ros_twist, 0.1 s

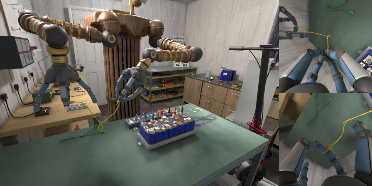R 398 -653 279, 0 -1 -100, 96 -29 0, 6, tips 0 -13 162, 116 0 177, 0 13 161, -115 0 177. L 483 -422 279, 3 -71 -71, -73 47 -50, 7, tips 0 12 180, 15 1 180, 0 -14 180, -12 -2 181. Base. Camera 1030 -773 529, -71 62 -33, 65 76 1

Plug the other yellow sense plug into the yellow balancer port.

right_twist: {linear: {x: 0.028, y: 0.070, z: 0.024}, angular: {x: 0.22, y: 0.04, z: 0.13}}
right_gripper: {position: 0.000}
right_thumb: {thumb_x: 0.000, thumb_y: 0.000, thumb_z: 0.000}
right_index: {index_x: 0.000, index_y: 0.000, index_z: 0.000}
right_middle: {middle_x: 0.000, middle_y: 0.000, middle_z: 0.000}
right_ring: {ring_x: 0.000, ring_y: 0.000, ring_z: 0.000}
left_twist: {linear: {x: 0.032, y: 0.094, z: -0.003}, angular: {x: 0.28, y: 0.29, z: 0.35}}
left_gripper: {position: 0.000}
left_thumb: {thumb_x: 0.000, thumb_y: 0.000, thumb_z: 0.000}
left_index: {index_x: 0.000, index_y: 0.000, index_z: 0.000}
left_middle: {middle_x: 0.000, middle_y: 0.000, middle_z: 0.000}
left_ring: {ring_x: 0.000, ring_y: 0.000, ring_z: 0.000}
cmd_vel: {linear: {x: 0.000, y: 0.000}, angular: {z: 0.00}}
